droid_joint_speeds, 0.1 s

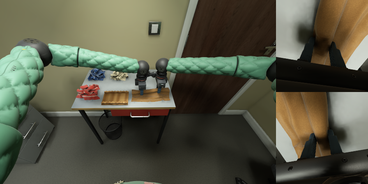R joints 85 42 -102 108 81 -76 -27, 729 -151 827, 0 0 -100, 100 7 0, 27. L joints 89 24 -108 102 84 -71 -7, 722 -27 816, 1 -1 -100, -100 -7 -1, 33. Torso joints 658. Base. Head 0 46. Camera 146 -2 1418, 69 0 -72, 0 -100 0

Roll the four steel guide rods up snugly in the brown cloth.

[0.00, 0.00, 0.00, 0.00, 0.00, 0.00, 0.00, 0.78, 0.00, 0.00, 0.00, 0.00, 0.00, 0.00, 0.00, 0.70, 0.000, 0.000, 0.000, 0.00, 0.00, 0.00]
